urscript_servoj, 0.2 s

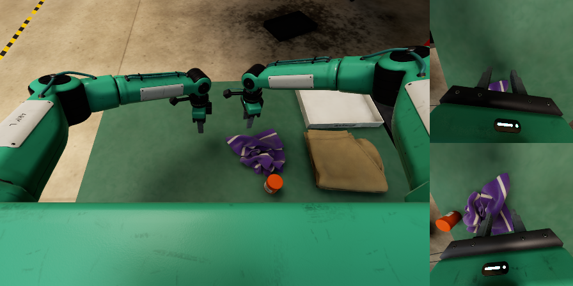R joints 80 23 -114 76 93 -65 -47, 615 -135 924, -13 0 -99, 98 18 -13, 42. L joints 70 18 -98 74 82 -76 -33, 592 56 921, -16 0 -99, 99 -2 -16, 42. Torso joints 829. Base. Head 0 60. Camera 124 0 1603, 49 0 -87, 0 -100 0
servoj([1.3916, 0.4012, -1.9864, 1.3239, 1.6300, -1.1396, -0.8287]) # right
rq_move(159) # right
servoj([1.2133, 0.3065, -1.7074, 1.2956, 1.4386, -1.3303, -0.5684]) # left
rq_move(157) # left
set_torso([0.829])
set_base([0.000, 0.000, 0.0000])
set_head([0.0000, 1.0505])

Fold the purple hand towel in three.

servoj([1.3920, 0.4789, -1.9915, 1.3480, 1.5960, -1.1084, -0.9358]) # right
servoj([1.2097, 0.2637, -1.7146, 1.2850, 1.3995, -1.3111, -0.5378]) # left
rq_move(164) # left
set_torso([0.830])
